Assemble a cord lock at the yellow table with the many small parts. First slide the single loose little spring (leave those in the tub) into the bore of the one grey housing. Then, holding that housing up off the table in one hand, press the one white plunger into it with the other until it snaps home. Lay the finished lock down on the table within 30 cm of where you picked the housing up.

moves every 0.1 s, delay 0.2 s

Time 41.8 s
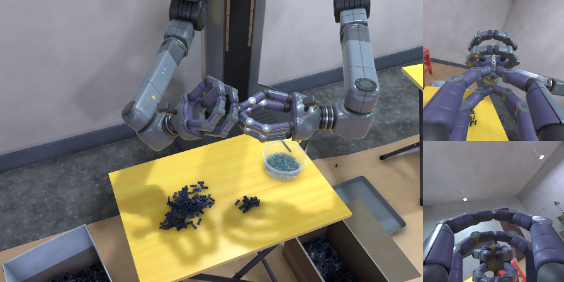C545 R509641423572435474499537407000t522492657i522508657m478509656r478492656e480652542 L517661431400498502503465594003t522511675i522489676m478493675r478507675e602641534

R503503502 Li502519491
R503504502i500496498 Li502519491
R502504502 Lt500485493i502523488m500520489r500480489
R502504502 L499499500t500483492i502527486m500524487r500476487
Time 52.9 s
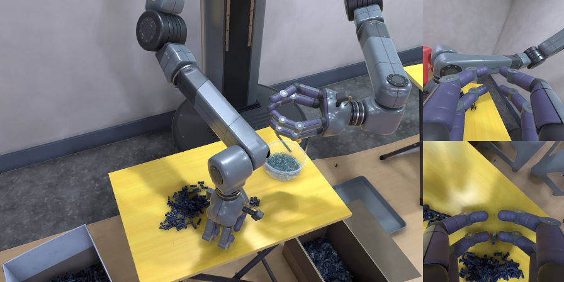C545 R508735397500600500452500412016t522482656i522517656m478517656r478482656e464640491 L537661435400498502503465594020t522520676i522481676m478481676r478520676e612642540

R500490500t500501500
R500481500i500499500r500501500
R500473501
R500464501
R499459504
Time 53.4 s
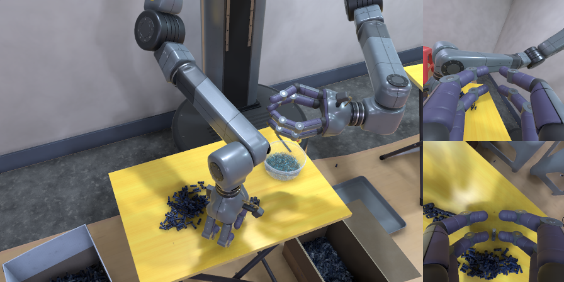C545 R508732397500600500452500412018t522482656i522519656m478518656r478481656e463640492 L537662435400498502503465594020t522520676i522481676m478481676r478520676e612642540

R497460513
R496466521
R495475520
R496485517
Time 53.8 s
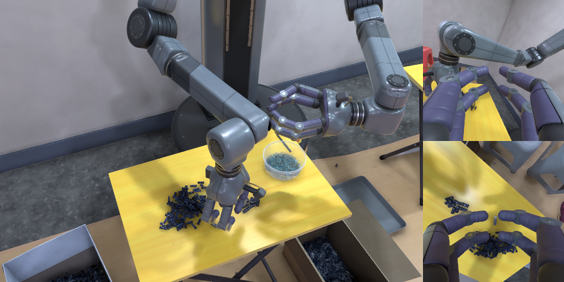C545 R507715399501600499452500412016t522482656i522518656m478518656r478482656e457640495 L537662435400498502503465594020t522520676i522481676m478481676r478520676e612642540

R498493509
R500498503
hold
hold
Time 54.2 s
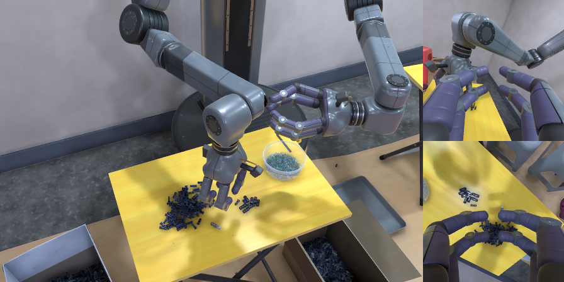C545 R506707406501600499452500412016t522482656i522518656m478518656r478482656e451641500 L537661435400498502503465594020t522520676i522481676m478481676r478520676e612642540

hold
hold
hold
hold
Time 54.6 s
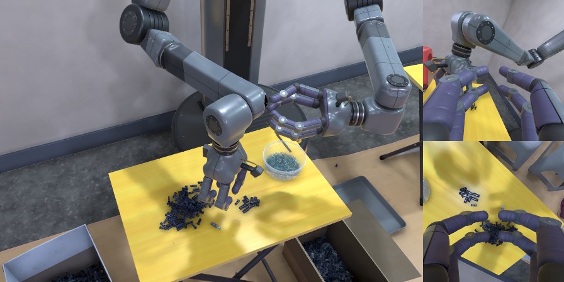C545 R506707406500600500452500412016t522482656i522518656m478518656r478482656e452641500 L537661435400498502503465594020t522520676i522481676m478481676r478520676e612642540

hold
hold
hold
hold
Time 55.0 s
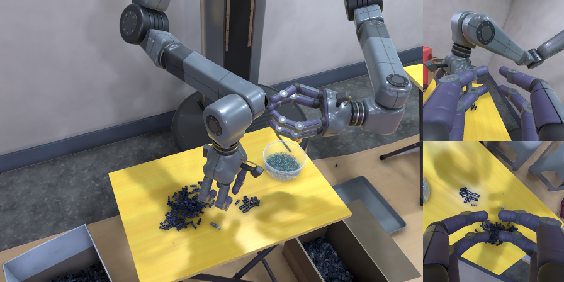C545 R506707406500600500452500412016t522482656i522518656m478518656r478482656e452641500 L537661435400498502503465594020t522520676i522481676m478481676r478520676e612642540

hold
